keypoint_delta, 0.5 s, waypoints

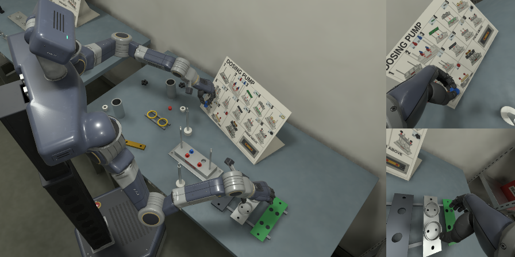R 228 1140 540, 0 100 0, 95 0 30, 71, tips 15 4 125, 21 90 126, 4 90 125, -12 91 121, -28 92 108. L 56 1140 1029, -1 100 0, -100 -1 -9, 4, tips 15 -37 125, 24 -55 125, 6 -56 126, -10 -41 59, -21 -41 53. Base. Camera 2123, 0 79 61, 100 0 0

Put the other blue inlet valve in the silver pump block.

R500500500504500501496500498t500500500i500500500m500500500r500500500l500500500 L491502300504500501495500500t500493498i499502499m500505498r500500500l500500500 B500500500
